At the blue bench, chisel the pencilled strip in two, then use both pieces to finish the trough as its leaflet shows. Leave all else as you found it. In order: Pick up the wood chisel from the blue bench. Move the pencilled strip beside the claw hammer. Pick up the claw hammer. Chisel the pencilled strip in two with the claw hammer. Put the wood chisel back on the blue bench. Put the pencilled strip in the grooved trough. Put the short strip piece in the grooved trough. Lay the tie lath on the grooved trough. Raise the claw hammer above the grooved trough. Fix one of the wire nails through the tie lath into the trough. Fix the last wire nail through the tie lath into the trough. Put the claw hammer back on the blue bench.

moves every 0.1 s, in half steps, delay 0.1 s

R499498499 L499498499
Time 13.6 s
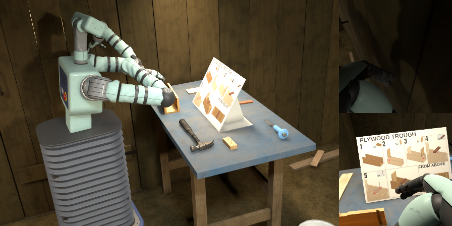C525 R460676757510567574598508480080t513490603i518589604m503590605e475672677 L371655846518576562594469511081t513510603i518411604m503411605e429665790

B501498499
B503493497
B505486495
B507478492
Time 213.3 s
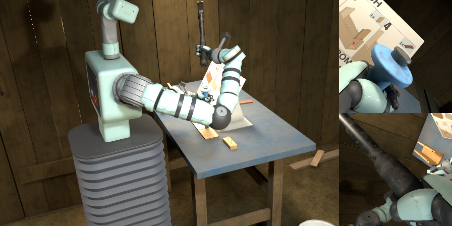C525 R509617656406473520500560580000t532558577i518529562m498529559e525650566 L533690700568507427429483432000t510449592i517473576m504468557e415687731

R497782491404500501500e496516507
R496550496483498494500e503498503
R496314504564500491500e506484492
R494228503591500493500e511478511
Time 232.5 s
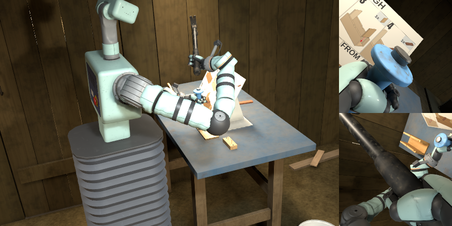C525 R500616652405476520502560580000t533557578i518530562m498529559e524651561 L524690698568508427429483432000t510449592i517473576m504468557e406688729

R503578500479502504500e486518480
R501744499421502504500e475526443
R500816494392502504500e482520464
R497780491401500501500e496512504
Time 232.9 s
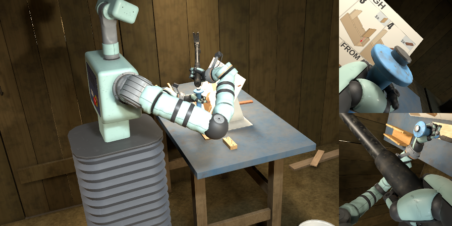C525 R501644653406479528499582558000t533558578i518530562m498529559e522653558 L524690698568508427429483432000t510449592i517473576m504468557e406688729

R496550496485500496500e500498500
R496316504565500490500e504486493
R496228504591500490500e514480514
R494240500593500493500e516488540
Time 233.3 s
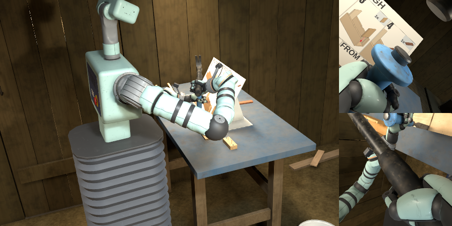C525 R501642653406480528500582558000t534557578i518530563m498528560e521653557 L524690698568508427429483432000t510449592i517473576m504468557e406689729

R497308497575498497500e513496548
R501398499544500499500e505502534
R503578500480502503500e486520480
R500744497421502504500e475526446
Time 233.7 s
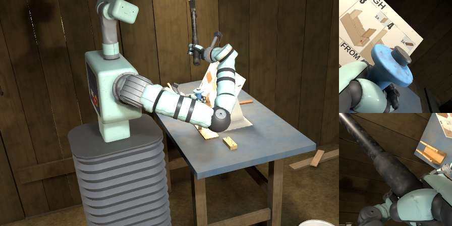C525 R501611653405475519502554584000t532557579i518529562m498529559e525650565 L524690698568508427429483432000t510449592i517473576m504468557e406688729

R499818493394502505500e482520464
R497782491402500503500e496512504
R497548497483500494500e500498503
R496314504564500491500e504484493
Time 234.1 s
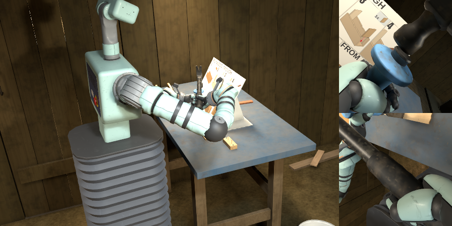C525 R501668652407485532497594533000t532557579i517529562m499530560e521655558 L524690698568508427429483431000t510449592i517473576m504468557e406689729

R494228503592500491500e514480514
R494240500595500492500e516488540
R496308499574498495500e513496551
R501396499542500501500e507502535
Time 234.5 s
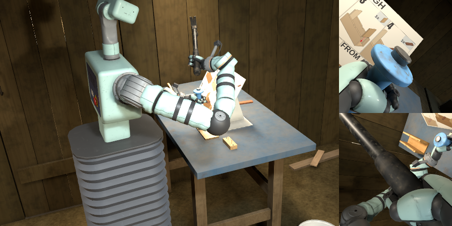C525 R500616652405476520502560580000t533557578i518530562m498529559e524651561 L524690698568508427429483432000t510449592i517473576m504468557e406689729

R503576500482502504500e488520479
R500744497421502504500e475526446
R499818493392500504500e481520466
R497780491404500501500e496512507
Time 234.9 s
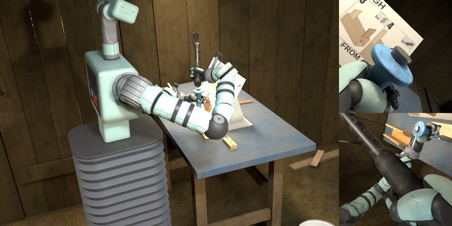C525 R501644653406479528499582558000t533557578i518530562m498529559e522653558 L524690698568508427429483432000t510449592i517473576m504468557e406689729

R497548497483500494500e501498501
R496314504564500491500e506484492
R494228503592500491500e513480513
R494240500595500492500e516488540
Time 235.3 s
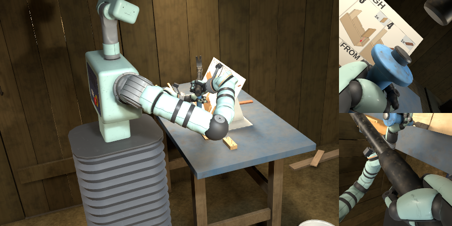C525 R501642653406480528499582558000t534557578i518530562m498528560e521653557 L524690698568508427429483432000t510449592i517473576m504468557e406688729

R496308499575500497500e513496548
R501398499542500501500e507502535
R503576500480500503500e488518481
R500744497421502504500e475524446
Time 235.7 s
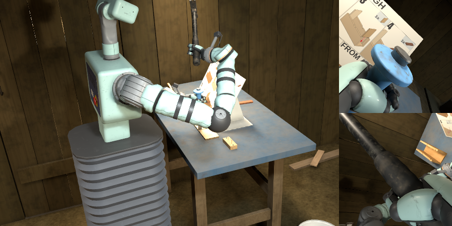C525 R501611653405474519502555584000t532557579i518529562m498529559e525650564 L524690698568508427429483432000t510449592i517473576m504468557e406689729

R499816493392502504500e482520464
R497778491404500501500e496512507
R497548497486500494500e501498501
R496314504565500490500e504484493
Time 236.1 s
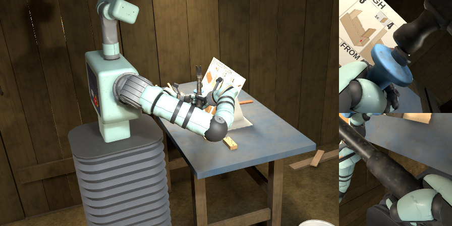C525 R501668652407485533497594533000t532557579i517529562m498530560e521655558 L524690698568508427429483431000t510449592i517473576m504468557e406688729

R496230504591500490500e512482516
R496240501593500493500e515488541
R494308497575498497500e513496548
R500396497544498499500e508502534
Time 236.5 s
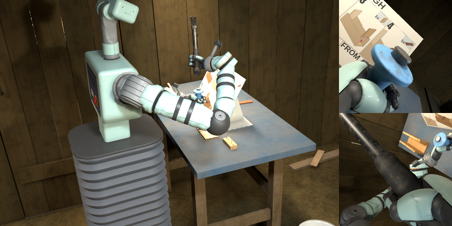C525 R500616652405476520502561580000t533557578i518530562m498529559e524651561 L524690698568508427429483432000t510449592i517473576m504468557e406688729

R503576500480502503500e489518480
R501744499421502504500e475526446
R500816494394502505500e481520466
R497778491404500501500e494512506
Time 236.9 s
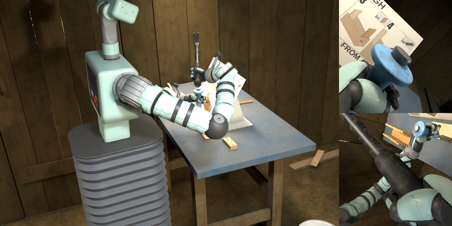C525 R501644653406479528499582558000t533557578i518530562m498529559e522653558 L524690698568508427429483432000t510449592i517473576m504468557e406689729

R496548496483500494500e501498501
R494332503558500491500e504486490
R494334500557500492500e506486497
R497430497e501496501
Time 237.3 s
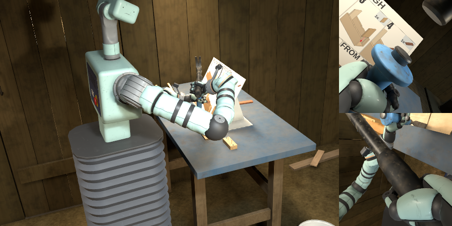C525 R501646652406481529500584554000t533558578i518530562m498529560e521653557 L524690698568508427429483432000t510449592i517473576m504468557e406689729

Re499506501
hold
R499482501511500497500t497506496
R494422503530498496500
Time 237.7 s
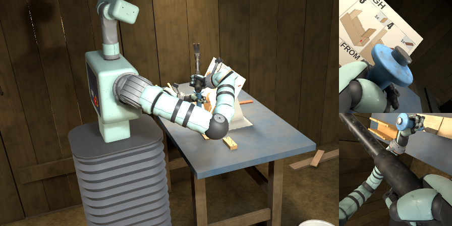C525 R501643652406480528500582557000t533558578i518530562m498529559e522652557 L524690698568508427429483432000t510449592i517473576m504468557e406689729

R493356504550496494500
R491326503560494492500
R493360501550494494500
R496540501490498498500
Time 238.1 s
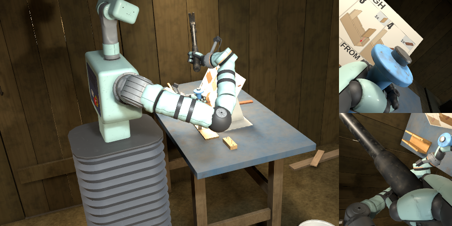C525 R500613652404477518500562579000t533557578i518530562m498528559e525648562 L524690698568508427429483432000t510449592i517473576m504468557e406689729

R500732500425500503500
R503818494394502505500
R500784492402500503500
R496550496483500494500
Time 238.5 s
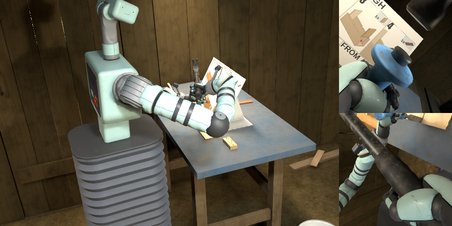C525 R500661653405485528495594534000t533557579i518530562m498529559e523652560 L524690698568508427429483431000t510449592i517473576m504468557e406689729

R494316503562500490500
R494230503591500490500
R496242499593500493500e512484533
R497308497574498498500e509496544
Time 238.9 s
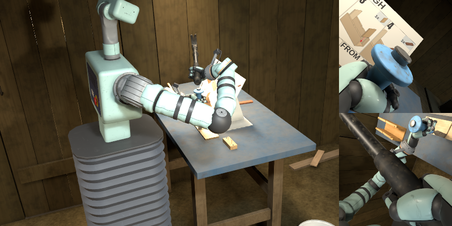C525 R500627653404481522501575567000t533557579i518529562m498528559e524648560 L524690698568508427429483432000t510449592i517473576m504468557e406689729

R499398499542498501500e505502531
R501578501482500504500e489520483
R501746499421502504500e478532452
R500818494391502505500e483528474
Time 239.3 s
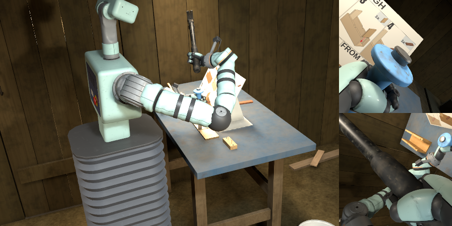C525 R500626653404479520500571570000t532557579i518529562m498529559e525648563 L524690698568508427429483432000t510449592i517473576m504468557e406688729

R499780493402500503500e496520515
R496548496485500496500e500500503
R494316503564502491500e503482486
R494228503591500490500e513474504
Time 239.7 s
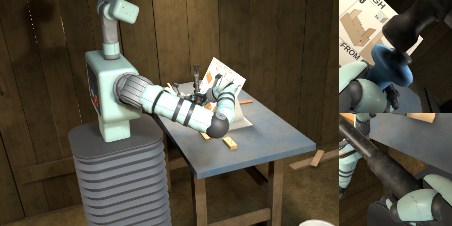C525 R500658653405485528496592539000t533557579i518529562m498529560e522653560 L524690698568508427429483432000t510449592i517473576m504468557e406688729

R496238499593498493500e515480533
R497308497575498497500i499498490e512494541
R500398500542500501500e505500528
R503578500480502503500e489520483
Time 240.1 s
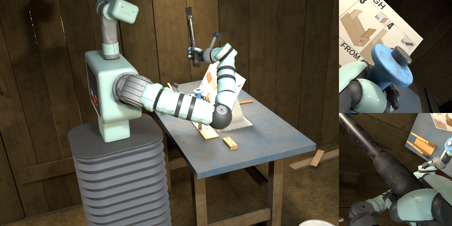C525 R499610653404478516500559581000t533557579i518529562m498528559e526646564 L524690698568508427429483432000t510449592i517473576m504468557e406688729

R501744499421502504500e478530454
R499816493394502505500e483530477
R497782491404500501500e494522514
R496550496485500496500e501500504
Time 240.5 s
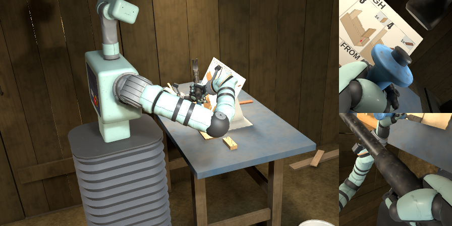C525 R500662652405485528496594534000t533557579i518529562m498529559e523652559 L524690698568508427429483431000t510449592i517473576m504468557e406689729

R496314504562500492500e506478489
R494228503589500491500e511474506
R496240499593500493500e514482531
R497308497575498497500e512492541
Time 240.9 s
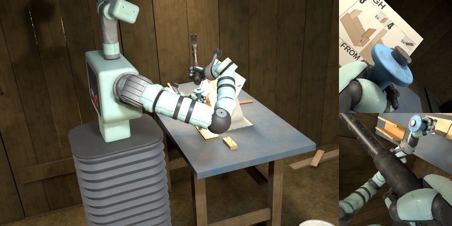C525 R500627653404481522500575566000t533557579i518529562m498528559e524649560 L524690698568508427429483432000t510449592i517473576m504468557e406688729

R499398499542500501500e507500530
R501578501480502503500e489520480
R501744499421502504500e478530454
R500816494394502505500e483528477
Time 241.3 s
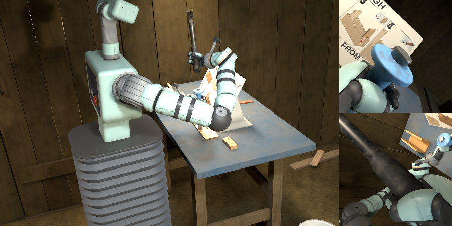C525 R500626653404479521500572570000t532557579i517529562m498529559e525648563 L524690698568508427429483432000t510449592i517473576m504468557e406688729

R497780491404500501500e494522514
R496548496485500496500e501500504
R497314503564500491500e504480487
R494230503591500490500e511474506
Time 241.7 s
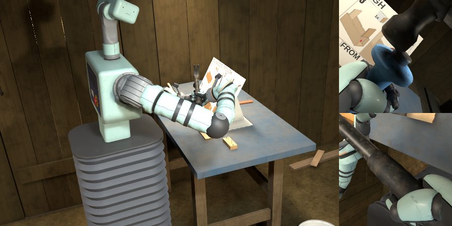C525 R500658653405485528497592539000t533557579i518529562m498529560e522653560 L524690698568508427429483432000t510449592i517473576m504468557e406688729

R494242500593500493500e514480531
R497308497574498498500e512492541
R500396497542498501500e507500530
R503576500480502503500e489520483
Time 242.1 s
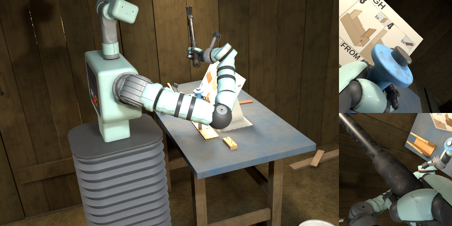C525 R499610652404478516500559581000t533557579i518529562m498528559e526646564 L524690698568508427429483432000t510449592i517473576m504468557e406688729

R500744500421502504500e478532454
R499816496394502505500e483530477
R497780491404500501500e496520515
R496550496485500496500e500498503
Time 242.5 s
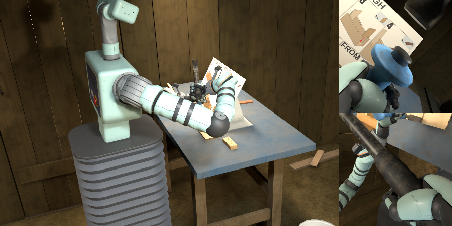C525 R500662653405485529496594534000t533557579i518529562m498529559e523652559 L524690698568508427429483431000t510449592i517473576m504468557e406689729

R497314503564500491500e504480487
R496228501591500490500e513474504
R496242499593500493500e515482530
R496308499575498497500e512494541
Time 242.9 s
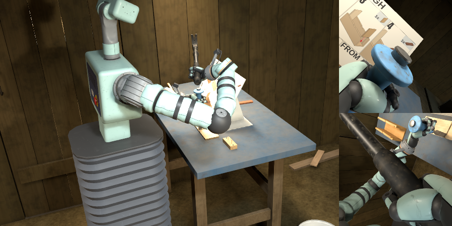C525 R500628653404481522500575566000t533557579i518529562m498528559e524649560 L524690698568508427429483432000t510449592i517473576m504468557e406688729

R499396499542498501500e505500531
R501576501482502504500e489520483
R500744500421502504500e478530454
R499816493392502507500e483528477
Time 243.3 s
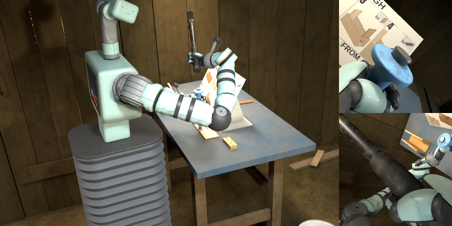C525 R500626653404479521500571570000t532557579i517529562m498529559e525648563 L524690698568508427429483432000t510449592i517473576m504468557e406688729

R497780491404500501500e494520514
R496548496486500494500e501500504
R496332501558500491500e504482487
R496336499554500492500e507480493
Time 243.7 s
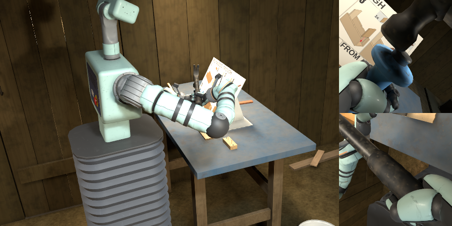C525 R500658653405485528497592539000t533557579i518529562m498529560e522653560 L524690698568508427429483432000t510449592i517473576m504468557e406688729

R497428497e503494500
Re497506503
hold
L500500500
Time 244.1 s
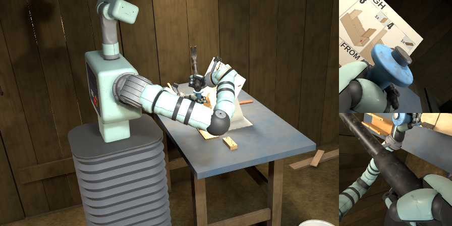C525 R500643652405483526499586552000t533557579i518529562m498528559e523650559 L524690698568508427429483432000t510449592i517473576m504468557e406689729

L497492500
R496494499 L500482500
L514482503
L525492506
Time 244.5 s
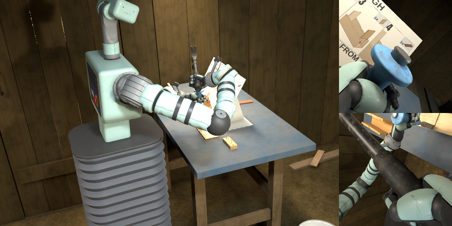C525 R500643653405483526498586551000t533557579i518529562m498528559e523650558 L525688698568507427429483432000t510449592i517473576m504468557e406688730

L531496509497500500500
L531496509499500501500
L531498509
L531498509
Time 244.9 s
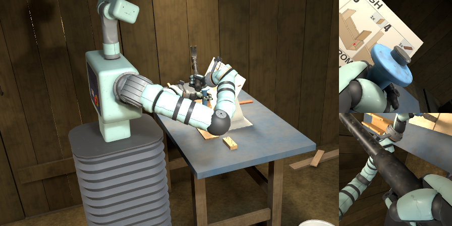C525 R500643652405483526498586551000t533557579i518529562m498528559e523650558 L532688700568507427429482432000t510449592i517473576m504468557e413687731

L527498507499498501500
L521500505
L511500503
L503496500
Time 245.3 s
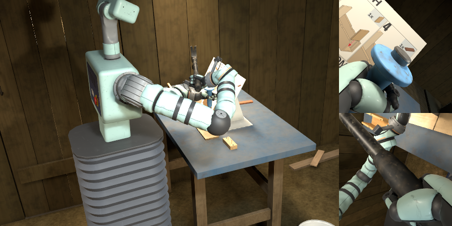C525 R500643652405483526498586551000t533557579i518529562m498528559e523650558 L538689702568506427429481432000t510449592i517473576m504468557e419686732

R496494499509500497500
L496496499501500501500
hold
hold
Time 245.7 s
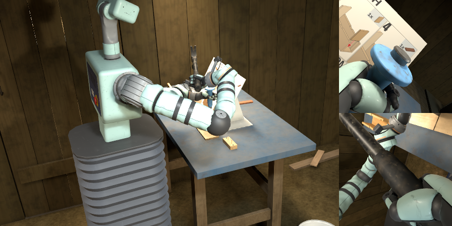C525 R500643652405483526498586552000t533557579i518529562m498528559e523650558 L539689702568507427430480432000t510449592i517473576m504468557e420686732

R525494506508502500500 L499500499504500501500
R555492514510504502500 L499504496507500502500
R565492518508504503500 L499506496
R561492516508504503500 L499506499
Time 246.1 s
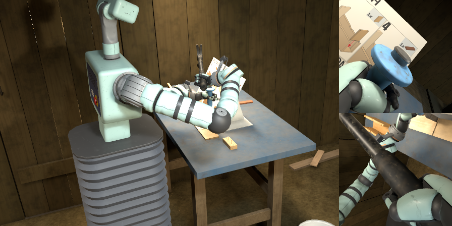C525 R508643655406480527497585553000t533557579i518529562m498528559e524649561 L539690702568509428430482431000t510449592i517473576m504468557e420686732

R534494509 L497504500
R508494503509502497500
hold
hold
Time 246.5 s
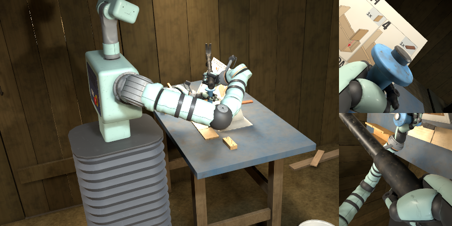C525 R515642656407478528496585553000t533557579i518529562m498528559e526647564 L539690702568510428430482431000t510449592i517473576m504468557e420686732

R497496500 L499496499
L499490499
L500490497
L500496494
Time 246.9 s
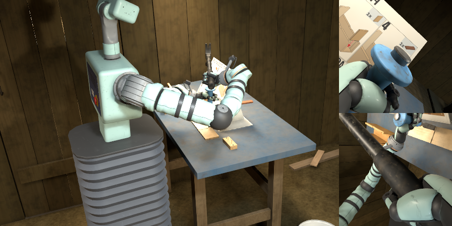C525 R515643657407478528496585553000t533557579i518529562m498528559e526647564 L539690702568510428430482431000t510449592i517473576m504468557e420686732

L500502494
L497506497
hold
hold
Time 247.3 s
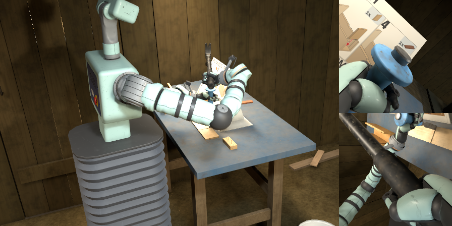C525 R515642656407478528497585553000t533557579i518529562m498528559e526647564 L539690701568510428430482431000t510449592i517473576m504468557e421687731

hold
R500422500537500498500
R500346497568498498500
R497318494581498497500
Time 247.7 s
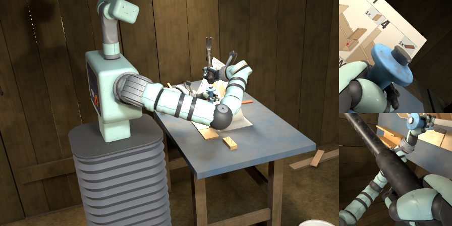C525 R515631656407474525496576565000t534557579i518529562m498528560e526647565 L539690701568510428430482431000t510449592i517473576m504468557e421687731

R497358491568498498500 L496502499
R500538494501500501500
R500730497431502503500
R500818494394502505500
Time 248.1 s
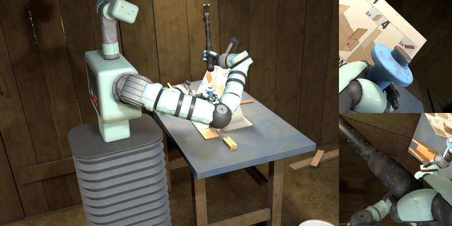C525 R515625655406471520497564577000t532557579i517529562m498529559e526648567 L539690701568510428430482431000t510449592i517473576m504468557e421687731

R500784492401500501500
R497552497483498494500
R493314504564500491500
R493228504592500491500
